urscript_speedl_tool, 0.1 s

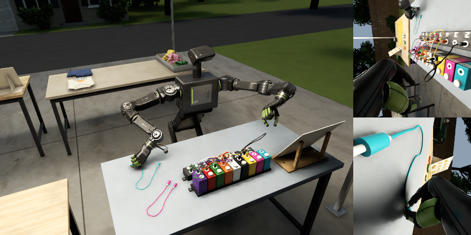R -292 921 1094, -75 66 9, -12 0 -99, 0, tips 15 35 124, 16 57 126, 7 44 66, -10 42 58, -22 41 53. L 475 662 1079, -4 70 -71, 100 0 -5, 13, tips 15 -27 124, 16 -66 126, 7 -44 74, -10 -40 66, -21 -39 59. Base. Camera 935, -2 49 87, 100 4 0

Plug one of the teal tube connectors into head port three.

speedl(in_tool([0.000, 0.000, 0.000, 0.00, 0.00, 0.00]), a=5) # right
rq_move(254) # right
set_thumb([0.001, -0.019, 0.011]) # right
set_index([-0.005, 0.020, 0.010]) # right
set_middle([0.000, 0.000, 0.000]) # right
set_ring([0.000, 0.000, 0.000]) # right
set_little([-0.003, 0.003, -0.012]) # right
speedl(in_tool([0.000, 0.000, 0.000, 0.00, 0.00, 0.00]), a=5) # left
rq_move(220) # left
set_thumb([0.000, 0.000, 0.000]) # left
set_index([0.000, 0.000, 0.000]) # left
set_middle([0.000, 0.000, 0.000]) # left
set_ring([0.000, 0.000, 0.000]) # left
set_little([0.000, 0.000, 0.000]) # left
set_base([0.000, 0.000, 0.00])
